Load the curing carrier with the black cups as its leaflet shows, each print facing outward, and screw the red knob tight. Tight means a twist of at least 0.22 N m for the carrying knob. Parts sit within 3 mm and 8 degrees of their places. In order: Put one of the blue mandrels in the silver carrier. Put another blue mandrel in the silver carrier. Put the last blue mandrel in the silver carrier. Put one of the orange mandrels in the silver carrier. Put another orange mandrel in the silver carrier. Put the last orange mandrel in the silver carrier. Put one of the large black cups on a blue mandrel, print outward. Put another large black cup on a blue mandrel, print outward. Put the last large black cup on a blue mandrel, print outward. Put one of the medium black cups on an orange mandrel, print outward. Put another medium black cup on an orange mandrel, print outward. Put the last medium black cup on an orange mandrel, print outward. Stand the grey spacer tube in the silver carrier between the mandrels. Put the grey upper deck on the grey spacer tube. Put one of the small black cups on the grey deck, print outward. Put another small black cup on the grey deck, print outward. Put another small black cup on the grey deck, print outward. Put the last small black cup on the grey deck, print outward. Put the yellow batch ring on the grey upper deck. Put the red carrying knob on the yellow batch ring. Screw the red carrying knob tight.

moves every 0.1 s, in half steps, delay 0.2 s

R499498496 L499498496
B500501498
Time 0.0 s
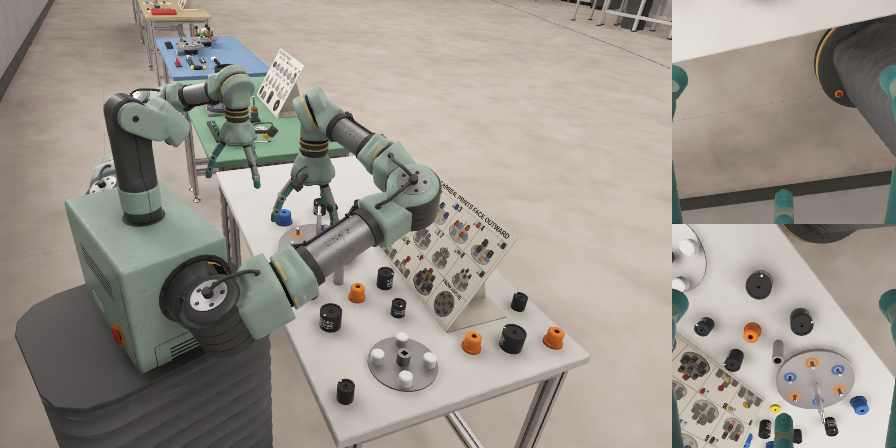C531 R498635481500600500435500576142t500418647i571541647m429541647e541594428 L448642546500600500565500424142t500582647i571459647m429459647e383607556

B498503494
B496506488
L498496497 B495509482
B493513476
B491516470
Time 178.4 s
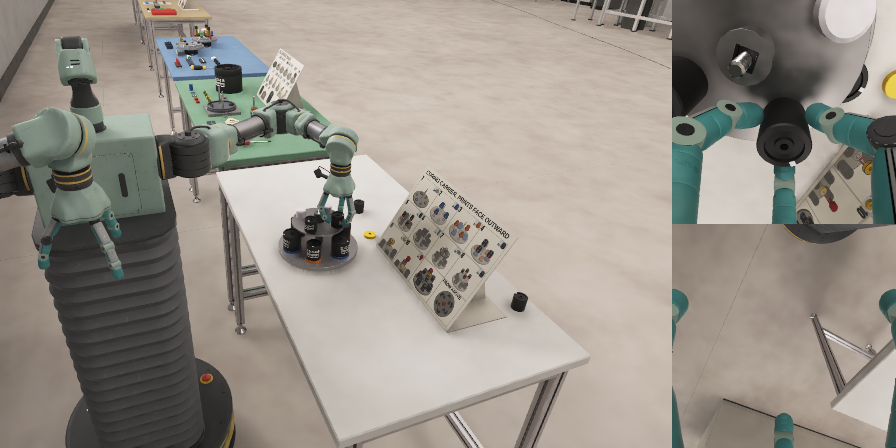C531 R397635435500600500593500537142t500418647i571541647m429541647e333594411 L516683560500600500525500597038t500527646i523487646m476487646e468625612

Lt500501500i502499500m498499500
Lt500501500
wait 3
L498486501
L498472501t500503500i503498500m498498500
L498458501
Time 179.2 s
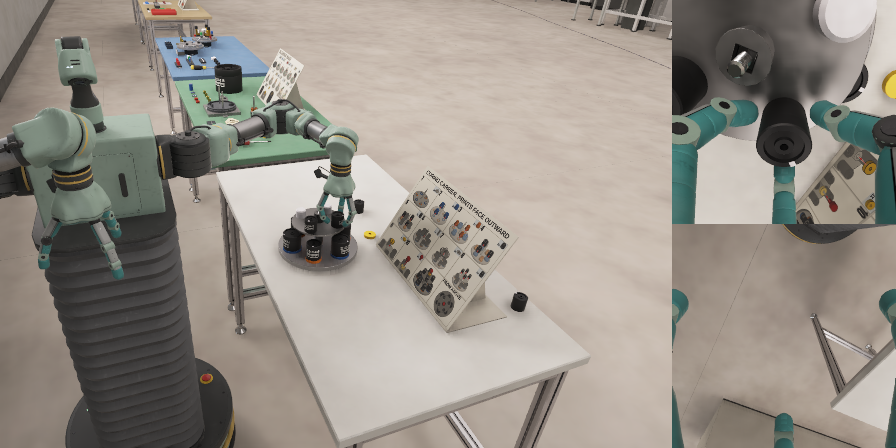C531 R397635435500600500593500537142t500418647i571541647m429541647e333594411 L516683560500600500525500597045t500531646i526485646m473485646e468625612

L496454501
L496456501499500498500
L497464502e500494500
Le502498499
L498490501
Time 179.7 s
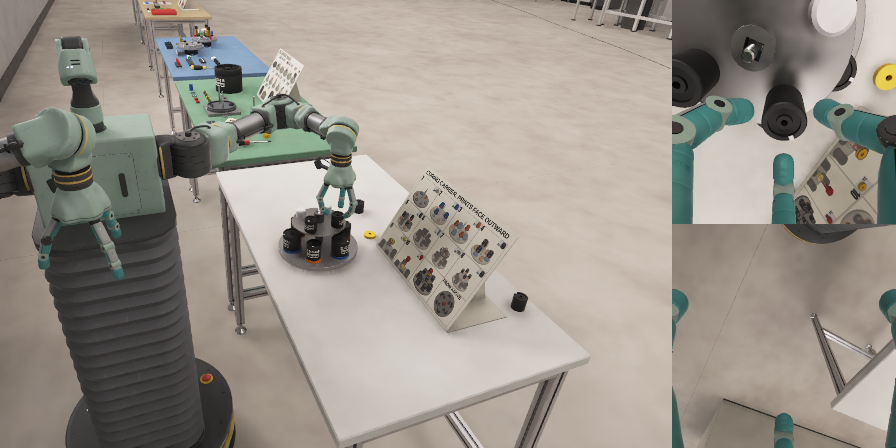C531 R397635435500600500593500537142t500418647i571541647m429541647e333594411 L516675560500600500525500597051t500533646i529483647m471483647e468621612

hold
hold
R497494502 L498492501
R497482502e503484501 L497480502e503484498
R497464502e503466501 L497462502e503466498
R496444501e503448501 L497446502e503450498
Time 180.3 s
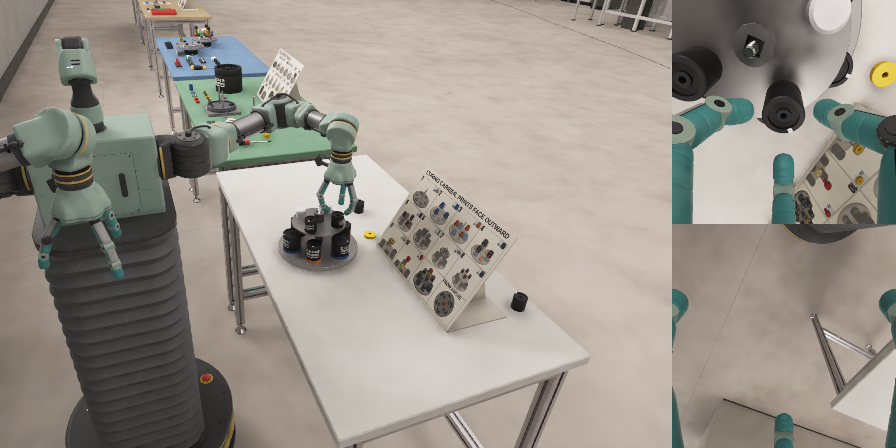C531 R397635435500600500593500537142t500418647i571541647m429541647e333594411 L516673560500600500525500597051t500533646i529483647m471483647e468620612

R496434501e502438503 L496434501e503440498
R496434501e502438503 L496434501e505440497
R497442502e504444502 L497440499e503444498
R498446501e503450501 L498446501e503448498
R498450501e504452499 L498450501e503452498
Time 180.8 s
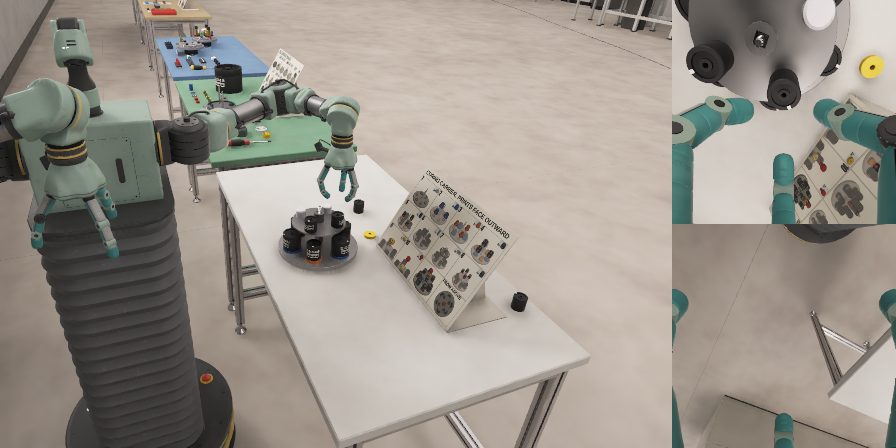C531 R397622435500600500593500537142t500418647i571541647m429541647e333583411 L516660560500600500525500597051t500533646i529483647m471483647e468610612

R498458501e503458498 L498456501e503456498
R497472502e502470496 L497470502e503468498
hold
hold
hold
